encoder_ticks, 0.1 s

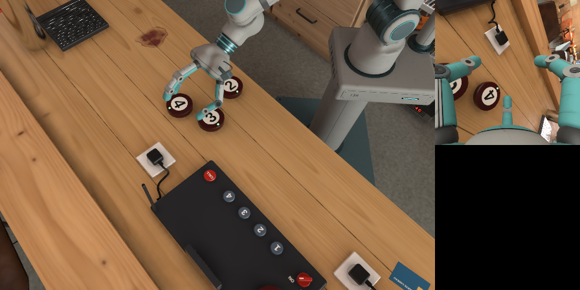R joints 70 -8 39 88 69 21 -22, 319 -604 113, 57 -59 -56, -42 -81 42, 114, tips 0 -67 179, 58 33 178, -58 33 178. Camera 896 -460 926, -48 -3 -88, -8 100 0
2839,1954,2493,3051,2832,2285,1795,114,0,-67,179,58,33,178,-58,33,178

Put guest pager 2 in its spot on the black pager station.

2870,1869,2514,3128,2848,2301,1771,115,0,-67,179,59,34,178,-58,34,178
